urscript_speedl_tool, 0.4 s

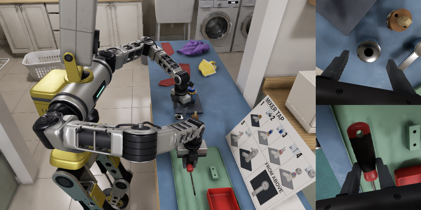R 128 780 601, 0 100 1, 100 0 7, 29. L 117 805 977, 0 100 0, 53 0 -85, 72. Base. Camera 882, 0 62 79, 100 0 0

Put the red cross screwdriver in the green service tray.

speedl(in_tool([0.000, -0.003, 0.096, 0.00, 0.00, 0.00]), a=5) # right
rq_move(255) # right
speedl(in_tool([0.000, 0.000, 0.000, 0.00, 0.00, 0.00]), a=5) # left
rq_move(88) # left
set_base([0.000, 0.000, 0.000])
